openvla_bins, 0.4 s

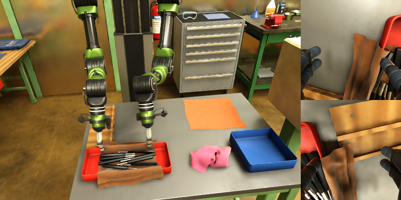R -202 162 970, 3 71 70, -1 -70 71, 100, tips 0 -59 146, 12 58 147, -12 58 146. L -13 148 979, 1 71 70, 13 70 -70, 99, tips 0 59 146, 12 -58 147, -12 -58 147. Base. Camera 1560, -4 -84 -54

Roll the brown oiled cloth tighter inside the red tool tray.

128 135 132 128 128 128 204 128 128 128 128 128 128 128 128 128 128 135 132 128 128 128 202 128 128 128 128 128 128 128 128 128 128 128 128
